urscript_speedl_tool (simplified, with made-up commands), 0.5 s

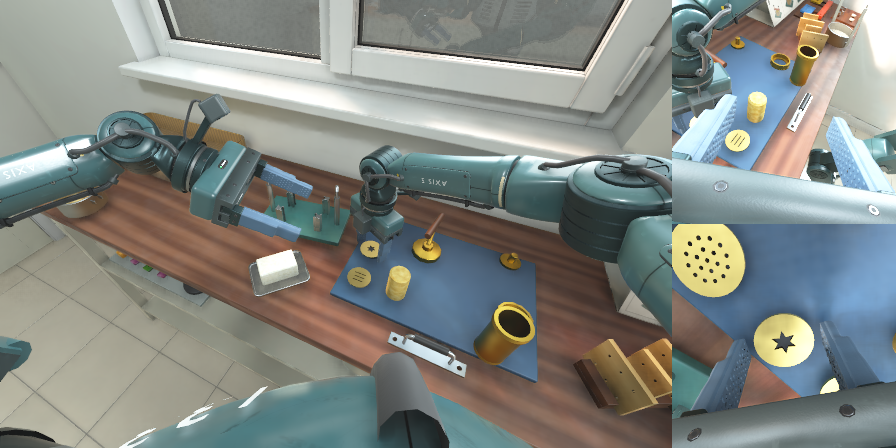R 79 482 415, 0 100 0, 57 0 -82, 61. L -54 261 292, 90 42 -10, -11 0 -99, 78. Base. Camera 514, 0 70 71, 100 0 0

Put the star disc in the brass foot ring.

right: speedl(in_tool([-0.001, 0.000, 0.000, 0.00, 0.00, 0.00]), a=5)
right: rq_move(165)
left: speedl(in_tool([0.000, 0.000, 0.000, 0.00, 0.00, 0.00]), a=5)
left: rq_move(74)
set_base([0.000, 0.000, 0.000])
